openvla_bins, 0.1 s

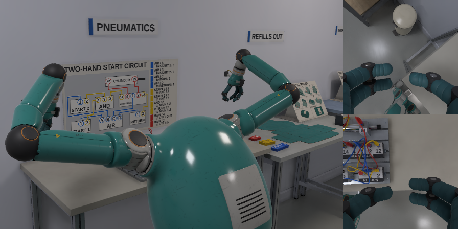R 288 -68 1845, -21 88 44, 76 -13 63, 22, tips 0 -20 130, 12 19 130, -12 19 131. L -444 89 1239, -30 92 24, 6 -23 97, 22, tips 0 20 129, 12 -19 131, -12 -19 131. Base. Camera 1489, 2 -97 -24

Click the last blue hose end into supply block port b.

129 128 128 128 128 128 43 128 128 128 128 128 128 128 128 128 128 128 128 128 128 128 44 128 128 128 128 128 128 128 128 128 128 128 128
